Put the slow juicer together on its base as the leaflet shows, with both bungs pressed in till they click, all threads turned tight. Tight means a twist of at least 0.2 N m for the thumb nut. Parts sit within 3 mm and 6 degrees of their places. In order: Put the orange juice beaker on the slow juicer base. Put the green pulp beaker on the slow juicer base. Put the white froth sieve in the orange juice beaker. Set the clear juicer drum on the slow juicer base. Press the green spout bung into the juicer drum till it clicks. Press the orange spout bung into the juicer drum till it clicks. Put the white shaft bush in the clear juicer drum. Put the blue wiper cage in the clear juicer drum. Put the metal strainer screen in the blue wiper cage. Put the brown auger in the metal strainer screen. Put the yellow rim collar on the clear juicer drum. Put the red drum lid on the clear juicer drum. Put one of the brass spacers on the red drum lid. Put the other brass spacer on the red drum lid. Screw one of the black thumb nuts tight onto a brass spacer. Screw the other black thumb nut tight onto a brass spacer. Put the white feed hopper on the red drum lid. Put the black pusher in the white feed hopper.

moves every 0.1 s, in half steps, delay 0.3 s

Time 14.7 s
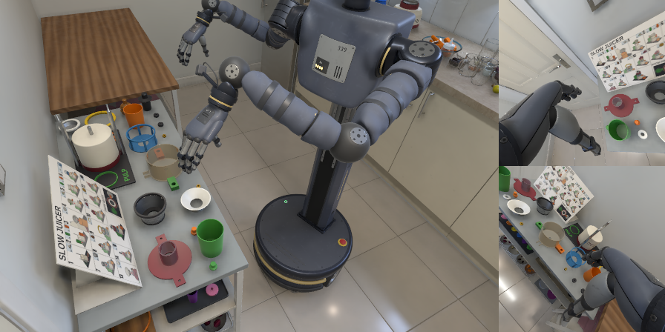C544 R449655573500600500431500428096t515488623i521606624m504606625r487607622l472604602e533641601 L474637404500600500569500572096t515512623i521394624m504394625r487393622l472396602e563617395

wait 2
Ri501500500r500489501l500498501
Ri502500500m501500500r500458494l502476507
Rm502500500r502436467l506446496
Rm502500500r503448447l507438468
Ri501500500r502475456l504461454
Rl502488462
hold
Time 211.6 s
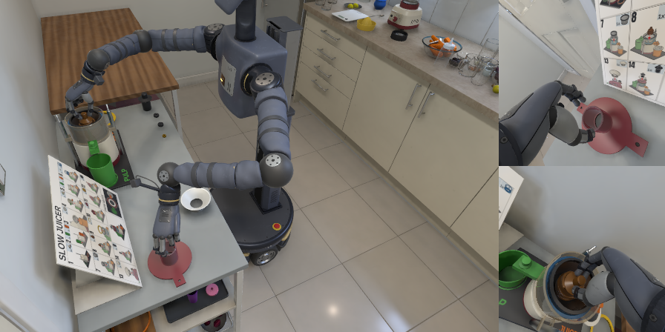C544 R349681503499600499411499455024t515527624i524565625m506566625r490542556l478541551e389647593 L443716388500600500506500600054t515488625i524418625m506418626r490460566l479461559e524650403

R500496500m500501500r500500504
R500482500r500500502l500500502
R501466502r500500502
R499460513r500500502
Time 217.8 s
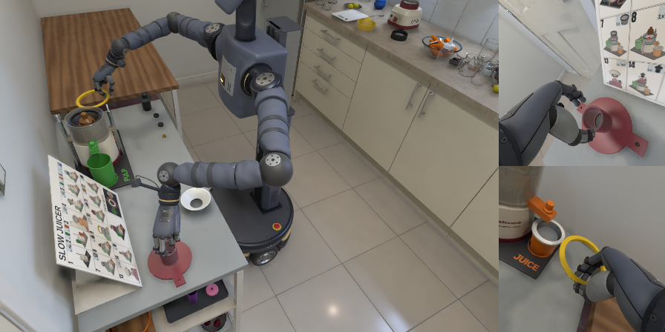C544 R346696569501600501412501452007t515536624i523558626m506558625r490541557l478541552e413645645 L443716388500600500506500600054t515488625i524418625m506418626r490460566l479461559e523650403

R528424432504482494500
R532434426501492497500
R530446416
R527460409e457480433
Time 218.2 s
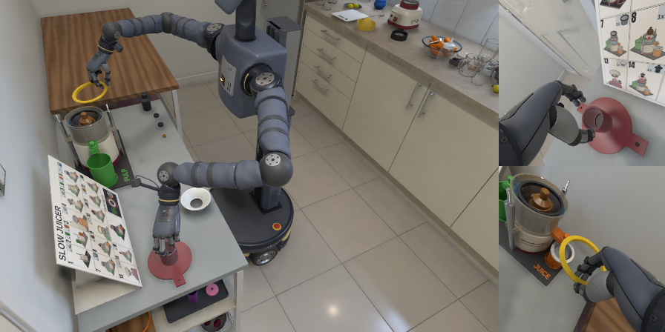C544 R351677556506600506425509435007t515536624i523558625m506558625r490543556l478542551e405643636 L443716388500600500506500600054t515488625i524418625m506418626r490460566l479461559e523650403

R522476402e459482426
R518490397
R513502400
R510510409
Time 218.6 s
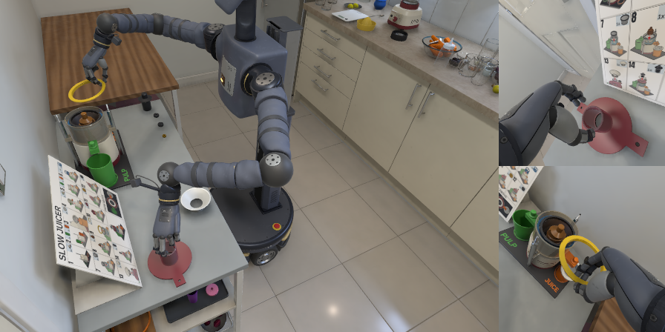C544 R358667538507600506426509434007t515536624i523558625m506558625r490543556l478542551e396640622 L443716388500600500506500600054t515488625i524418625m506418626r490460566l479461559e523650403

R508518436
R504522464
R501514487
hold
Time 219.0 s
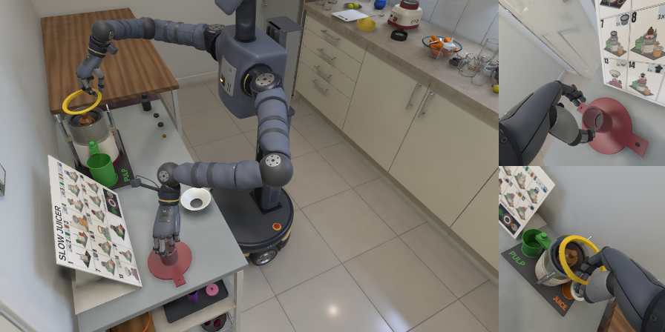C544 R361668517507600506426510434007t515536624i523558625m506559625r490543556l478542551e390640605 L443717388500600500506500600054t515488625i524418625m506418626r490460566l479461559e524650403

hold
R500500500
R500502500
R503514501496500502500
